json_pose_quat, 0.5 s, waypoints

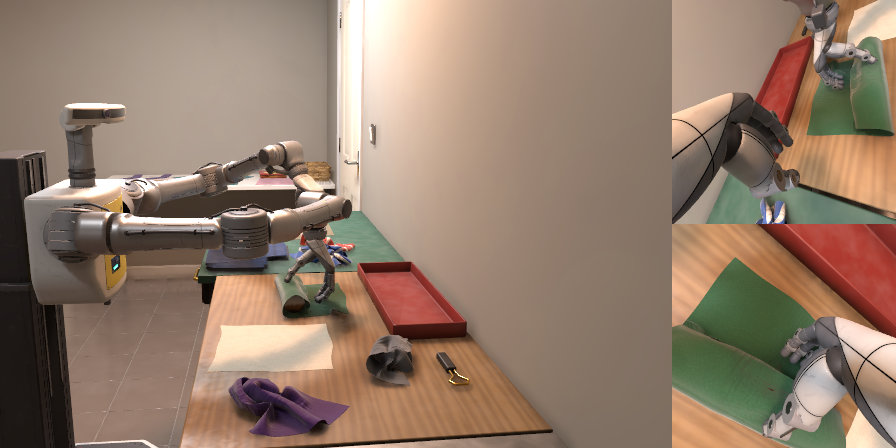R 620 -2 44, -57 -1 -82, 82 2 -57, 85, tips 10 0 134, 25 101 135, 7 101 136, -12 101 131. L 655 263 174, 0 0 -100, -65 76 0, 31, tips 15 -27 134, 25 -74 135, 7 -74 135, -11 -74 131. Base. Camera 522 -1627 571, 11 97 -21, 99 -11 1
{"right": {"position": [0.620, -0.002, 0.044], "rotation": [0.209, -0.667, -0.683, 0.211], "gripper": 0.085, "thumb": [0.010, 0.000, 0.134], "index": [0.025, 0.101, 0.135], "middle": [0.007, 0.101, 0.136], "ring": [-0.012, 0.101, 0.131]}, "left": {"position": [0.655, 0.263, 0.174], "rotation": [0.002, -0.347, 0.938, 0.001], "gripper": 0.031, "thumb": [0.015, -0.027, 0.134], "index": [0.025, -0.074, 0.135], "middle": [0.007, -0.074, 0.135], "ring": [-0.011, -0.074, 0.131]}, "base": [0.000, 0.000, 0.000]}

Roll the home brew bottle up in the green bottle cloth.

{"right": {"position": [0.614, -0.002, 0.046], "rotation": [0.117, -0.689, -0.705, 0.117], "gripper": 0.072, "thumb": [0.011, 0.003, 0.134], "ring": [-0.012, 0.100, 0.131]}, "left": {"index": [0.025, -0.074, 0.136]}}
